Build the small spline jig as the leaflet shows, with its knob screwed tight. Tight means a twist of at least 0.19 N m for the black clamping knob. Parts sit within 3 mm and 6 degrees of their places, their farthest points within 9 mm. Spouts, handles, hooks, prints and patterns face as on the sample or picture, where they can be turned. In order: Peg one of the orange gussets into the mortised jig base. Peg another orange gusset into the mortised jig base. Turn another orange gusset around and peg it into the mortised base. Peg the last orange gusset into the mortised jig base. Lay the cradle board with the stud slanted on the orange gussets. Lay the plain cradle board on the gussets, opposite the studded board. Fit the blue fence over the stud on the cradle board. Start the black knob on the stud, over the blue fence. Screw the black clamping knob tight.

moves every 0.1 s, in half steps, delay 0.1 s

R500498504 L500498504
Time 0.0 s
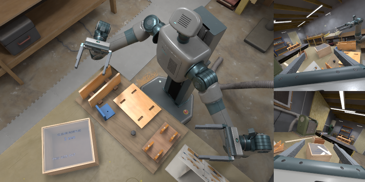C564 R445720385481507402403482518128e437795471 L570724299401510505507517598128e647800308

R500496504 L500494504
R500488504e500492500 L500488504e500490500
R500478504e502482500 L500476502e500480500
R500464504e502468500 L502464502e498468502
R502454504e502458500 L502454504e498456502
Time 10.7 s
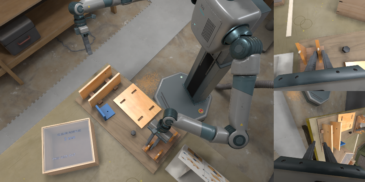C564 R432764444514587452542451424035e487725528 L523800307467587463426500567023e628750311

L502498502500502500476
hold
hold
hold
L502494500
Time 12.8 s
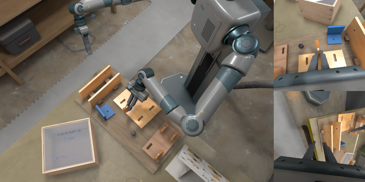C564 R431764444514587452542451424035e487725528 L491787362465586464429501571010e571731320

L455536590502502502500e429494568
L470534558
L488524529
hold
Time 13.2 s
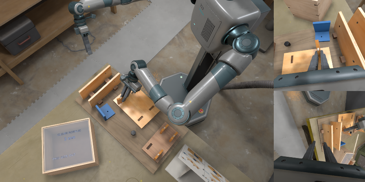C564 R431764445514587452542451424035e487725528 L483793377464586464430501571010e557729332

L502502502
hold
hold
L502504498
L504512498
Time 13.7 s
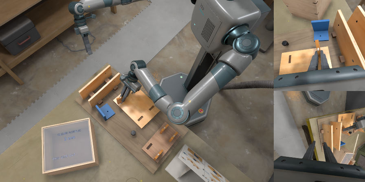C564 R432764445514587452542451424035e487725528 L483794378464587465430500572010e557730333

L504516498
L504518498
L502518500
L504522500
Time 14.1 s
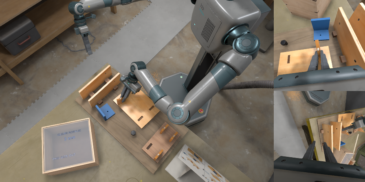C564 R431764445514587452542451424035e487725528 L483797378464587465430500572010e557731333

L506530498500502498500
L508540495502502494500
L510546495501500492500
L512548493503500492500
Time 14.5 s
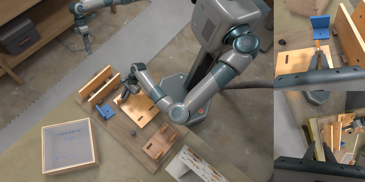C564 R432763445514587452542451424035e487725528 L483799378464586465431500572010e558733334

L514554493503500490500
L514556493
hold
hold
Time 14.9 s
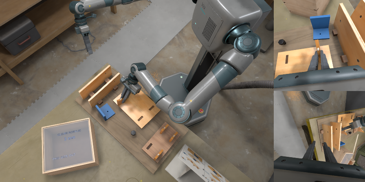C564 R432763445514587452542451424035e487725528 L483799378464586465431500572010e558733334

hold
hold
L510534495502500494500
L506512498500500498500
L504504500
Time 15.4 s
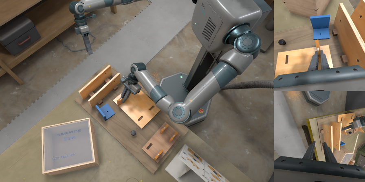C564 R432763445514587452542451424035e487725527 L483799378464586465431500572010e558733334

L502498500500500500500
L502496500
L502496500500500500519
hold
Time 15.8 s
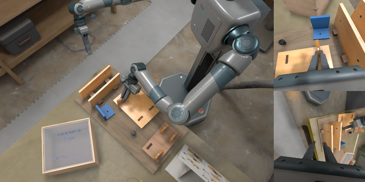C564 R431764444514587452542451424035e487725528 L483799378464586465431500572010e558734334

hold
hold
L504496502
L511480507
L519458517e488478497
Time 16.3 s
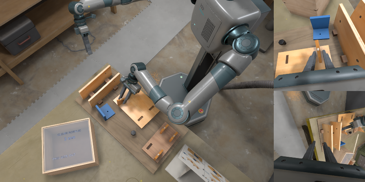C564 R431763445514587452542451424035e487725528 L483799378464586465431500572029e558733334

L530436524e477450492
L540424521e471420484
L552420496e487410463
L567426463500500500505e518424442
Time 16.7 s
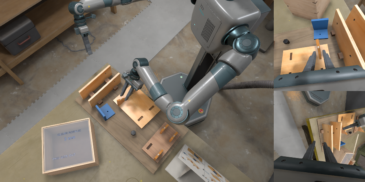C564 R431763445514587452542451424035e487725528 L487790381464586465431500572029e555726332

L581438426500498498500e556446418
L589450399e585462405
L591460385500496498500e603468402
L593470379e617464401
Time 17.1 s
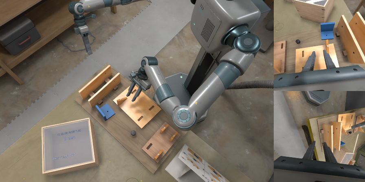C564 R431763445515587452542451424035e487725528 L498779372464586465431500572034e562715320

L589478377500496500500
L587484375500496500500
L587492375500494500500
L587498375e649470434
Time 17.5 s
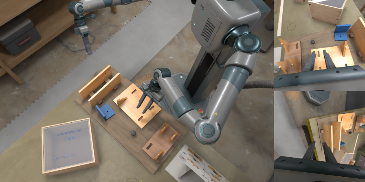C564 R432763444514587452542451424035e487725528 L513775351464586464429500571034e583710304

L585504373500496498500e648468447
L581510373500496498500e649468457
L579518374e648474469
L575526374500496500500e643476479
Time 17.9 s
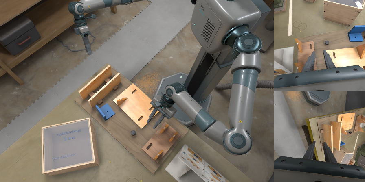C564 R432763444514587452542451424035e487725528 L527775329466587464428500569034e609705294

L569534376e629476488
L558542387
L537544413
L520542440
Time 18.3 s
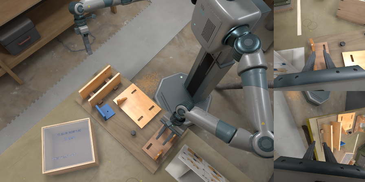C564 R432763444514587452542451424035e487725528 L539781308466587463426500568034e633700291

L508528469
hold
hold
hold
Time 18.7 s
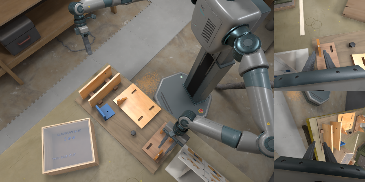C564 R432764444514587452542451424035e487725528 L541787300466587463426500568034e638701291

hold
R502498502
L500498502
L500498504
hold
